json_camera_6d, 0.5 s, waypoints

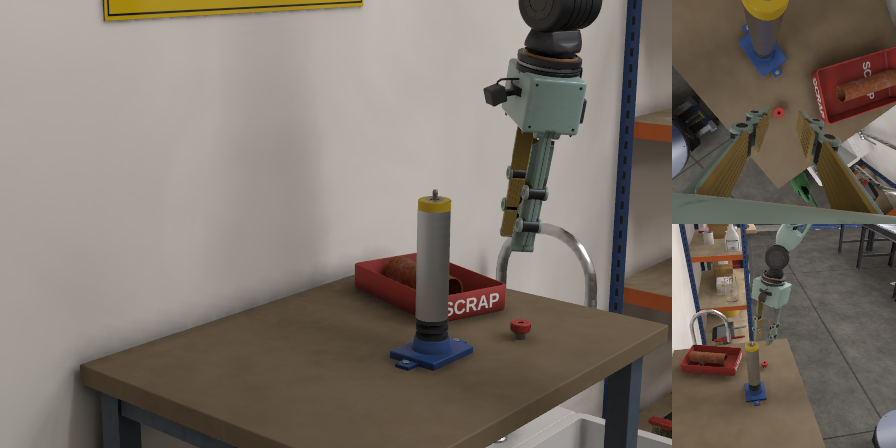R 269 6 1653, -11 93 36, -12 -38 92, 46. Camera 577, 0 -97 -24
{"arm": {"position": [0.269, 0.006, 1.653], "rotation": [-0.987, -0.057, -0.152, -0.120, -0.375, 0.919], "gripper": 0.046}}

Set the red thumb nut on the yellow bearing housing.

{"arm": {"position": [0.281, 0.111, 1.693], "rotation": [-0.840, 0.126, -0.528, -0.543, -0.201, 0.815], "gripper": 0.046}}
